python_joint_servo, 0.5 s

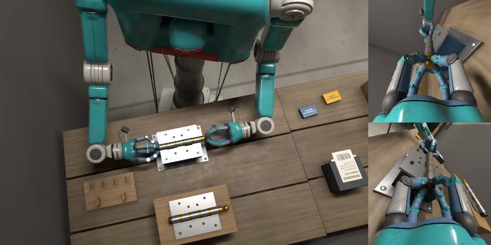R joints 27 6 -7 47 92 -96 -19, 397 -60 932, -27 96 -10, 96 27 -1, 16, tips 0 -14 122, 15 0 122, 0 15 122, -15 0 122. L joints -13 2 1 89 96 -75 -34, 324 124 932, 36 -93 -1, -87 -34 -35, 13, tips 0 13 121, 14 0 121, 0 -13 121, -13 0 121. Torso joints 620. Base. Camera 619 85 1943, -32 -6 -95, -17 99 0
right.servo_j([0.466, 0.100, -0.120, 0.813, 1.611, -1.667, -0.331])
right.gripper.move(0.016)
right.move_thumb(0.000, -0.014, 0.122)
right.move_index(0.015, 0.000, 0.122)
right.move_middle(0.000, 0.015, 0.122)
right.move_ring(-0.015, 0.000, 0.122)
left.servo_j([-0.233, 0.038, 0.026, 1.559, 1.684, -1.302, -0.601])
left.gripper.move(0.013)
left.move_thumb(0.000, 0.013, 0.121)
left.move_index(0.014, 0.000, 0.121)
left.move_middle(0.000, -0.013, 0.121)
left.move_ring(-0.013, 0.000, 0.121)
torso.move(0.620)
base.move(0.000, 0.000, 0.000)

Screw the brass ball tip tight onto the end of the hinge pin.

right.servo_j([0.462, 0.097, -0.122, 0.822, 1.606, -1.661, -0.325])
right.gripper.move(0.002)
right.move_thumb(0.000, 0.008, 0.108)
right.move_index(-0.013, -0.003, 0.104)
right.move_middle(-0.002, -0.018, 0.094)
right.move_ring(0.017, -0.003, 0.097)
left.servo_j([-0.232, 0.018, 0.051, 1.556, 1.669, -1.328, -1.502])
left.gripper.move(0.000)
left.move_thumb(0.000, -0.008, 0.106)
left.move_index(-0.017, 0.000, 0.097)
left.move_middle(0.000, 0.017, 0.098)
left.move_ring(0.016, 0.000, 0.098)
